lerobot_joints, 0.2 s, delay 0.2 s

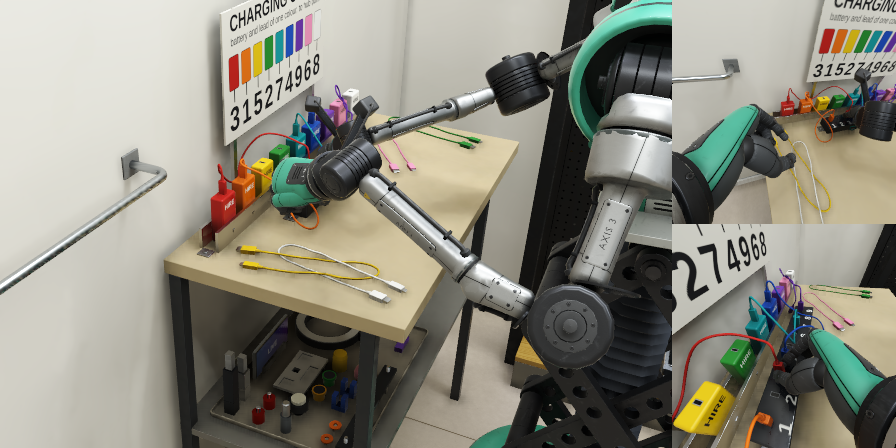R joints 55 6 -72 62 0 -96 159, 606 -94 48, 64 -3 -77, -3 -100 2, 0, tips 18 38 124, 16 56 125, 7 45 63, -10 43 56, -21 41 51. L joints 2 35 3 118 60 -62 28, 474 199 168, 7 -65 -76, -100 -4 -6, 12, tips 15 -27 124, 16 -66 126, 6 -44 74, -10 -40 66, -21 -39 59. Torso joints 308. Base. Camera 17 1188 744, 33 -80 -50, -91 -40 4
{"right_j1.pos": 54.6, "right_j2.pos": 6.2, "right_j3.pos": -72.2, "right_j4.pos": 61.8, "right_j5.pos": -0.5, "right_j6.pos": -96.4, "right_j7.pos": 158.6, "right_grip.pos": 0, "right_thumb_x.pos": 17.6, "right_thumb_y.pos": 38.4, "right_thumb_z.pos": 123.9, "right_index_x.pos": 16.3, "right_index_y.pos": 55.6, "right_index_z.pos": 125.5, "right_middle_x.pos": 6.7, "right_middle_y.pos": 44.8, "right_middle_z.pos": 63.1, "right_ring_x.pos": -10.0, "right_ring_y.pos": 43.2, "right_ring_z.pos": 56.1, "right_little_x.pos": -21.5, "right_little_y.pos": 41.4, "right_little_z.pos": 50.8, "left_j1.pos": 2.4, "left_j2.pos": 35.5, "left_j3.pos": 3.3, "left_j4.pos": 117.9, "left_j5.pos": 60.0, "left_j6.pos": -61.8, "left_j7.pos": 28.5, "left_grip.pos": 13, "left_thumb_x.pos": 14.8, "left_thumb_y.pos": -27.4, "left_thumb_z.pos": 124.0, "left_index_x.pos": 15.5, "left_index_y.pos": -65.7, "left_index_z.pos": 125.6, "left_middle_x.pos": 6.4, "left_middle_y.pos": -43.8, "left_middle_z.pos": 74.1, "left_ring_x.pos": -10.0, "left_ring_y.pos": -40.4, "left_ring_z.pos": 65.9, "left_little_x.pos": -21.1, "left_little_y.pos": -39.0, "left_little_z.pos": 59.5, "t1.pos": 308.4, "forward.pos": 0.0, "left.pos": 0.0, "turn_left.pos": 0.0}

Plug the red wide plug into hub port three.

{"right_j1.pos": 54.1, "right_j2.pos": 5.4, "right_j3.pos": -72.4, "right_j4.pos": 59.6, "right_j5.pos": -0.3, "right_j6.pos": -95.1, "right_j7.pos": 158.7, "right_grip.pos": 0, "right_thumb_x.pos": 19.0, "right_thumb_y.pos": 65.2, "right_thumb_z.pos": 111.3, "right_index_x.pos": 22.1, "right_index_y.pos": 26.4, "right_index_z.pos": 110.4, "right_middle_x.pos": 6.6, "right_middle_y.pos": 44.8, "right_middle_z.pos": 63.0, "right_ring_x.pos": -10.2, "right_ring_y.pos": 42.6, "right_ring_z.pos": 56.6, "right_little_x.pos": -21.6, "right_little_y.pos": 41.4, "right_little_z.pos": 51.2, "left_j1.pos": 2.9, "left_j2.pos": 35.5, "left_j3.pos": 3.0, "left_j4.pos": 117.5, "left_j5.pos": 59.9, "left_j6.pos": -61.9, "left_j7.pos": 28.5, "left_grip.pos": 13, "left_thumb_x.pos": 14.9, "left_thumb_y.pos": -27.3, "left_thumb_z.pos": 124.0, "left_index_x.pos": 15.4, "left_index_y.pos": -65.5, "left_index_z.pos": 125.6, "left_middle_x.pos": 6.4, "left_middle_y.pos": -43.9, "left_middle_z.pos": 74.3, "left_ring_x.pos": -10.0, "left_ring_y.pos": -40.0, "left_ring_z.pos": 65.2, "left_little_x.pos": -20.7, "left_little_y.pos": -38.9, "left_little_z.pos": 59.5, "t1.pos": 307.8, "forward.pos": 0.0, "left.pos": 0.0, "turn_left.pos": 0.0}
